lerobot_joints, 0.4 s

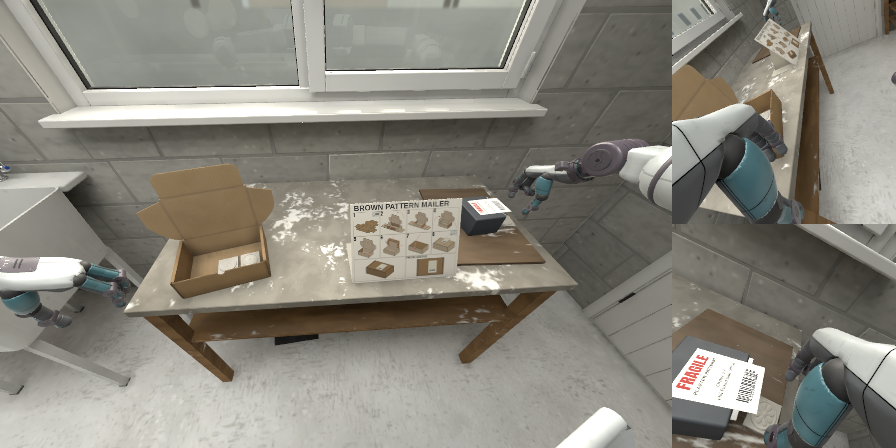R joints 117 101 -101 86 89 -39 16, 545 -851 880, 5 11 -99, 89 -46 -1, 46, tips 22 13 152, 21 103 154, 9 55 92. L joints 103 72 -79 105 114 -64 -57, 639 333 906, 0 0 -100, -15 99 0, 70, tips 21 -13 153, 30 -104 155, 6 -104 155. Torso joints 404. Base. Head -24 43. Camera 223 -34 1360, 67 -30 -68, -41 -91 0
{"right_j1.pos": 116.9, "right_j2.pos": 101.4, "right_j3.pos": -100.8, "right_j4.pos": 85.8, "right_j5.pos": 88.8, "right_j6.pos": -39.3, "right_j7.pos": 15.7, "right_grip.pos": 39, "right_thumb_x.pos": 21.6, "right_thumb_y.pos": 12.5, "right_thumb_z.pos": 152.1, "right_index_x.pos": 21.3, "right_index_y.pos": 103.1, "right_index_z.pos": 153.7, "right_middle_x.pos": 8.8, "right_middle_y.pos": 54.7, "right_middle_z.pos": 92.5, "left_j1.pos": 103.0, "left_j2.pos": 72.2, "left_j3.pos": -79.0, "left_j4.pos": 105.0, "left_j5.pos": 114.2, "left_j6.pos": -63.9, "left_j7.pos": -57.0, "left_grip.pos": 59, "left_thumb_x.pos": 21.1, "left_thumb_y.pos": -12.7, "left_thumb_z.pos": 153.2, "left_index_x.pos": 29.7, "left_index_y.pos": -103.5, "left_index_z.pos": 154.6, "left_middle_x.pos": 5.8, "left_middle_y.pos": -103.7, "left_middle_z.pos": 154.7, "t1.pos": 403.8, "forward.pos": 0.0, "left.pos": 0.0, "turn_left.pos": 0.0, "pan.pos": -23.9, "tilt.pos": 43.0}

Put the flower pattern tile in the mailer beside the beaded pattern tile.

{"right_j1.pos": 115.4, "right_j2.pos": 100.5, "right_j3.pos": -102.6, "right_j4.pos": 85.0, "right_j5.pos": 89.4, "right_j6.pos": -36.1, "right_j7.pos": 15.8, "right_grip.pos": 38, "right_thumb_x.pos": 21.6, "right_thumb_y.pos": 12.5, "right_thumb_z.pos": 152.1, "right_index_x.pos": 21.2, "right_index_y.pos": 103.1, "right_index_z.pos": 153.7, "right_middle_x.pos": 8.8, "right_middle_y.pos": 54.7, "right_middle_z.pos": 92.6, "left_j1.pos": 103.0, "left_j2.pos": 72.2, "left_j3.pos": -79.0, "left_j4.pos": 105.0, "left_j5.pos": 114.1, "left_j6.pos": -63.9, "left_j7.pos": -57.0, "left_grip.pos": 59, "left_thumb_x.pos": 20.9, "left_thumb_y.pos": -12.7, "left_thumb_z.pos": 153.0, "left_index_x.pos": 29.7, "left_index_y.pos": -103.7, "left_index_z.pos": 154.6, "left_middle_x.pos": 5.8, "left_middle_y.pos": -103.6, "left_middle_z.pos": 154.8, "t1.pos": 403.8, "forward.pos": 0.1, "left.pos": 0.1, "turn_left.pos": 0.0, "pan.pos": -23.9, "tilt.pos": 43.0}
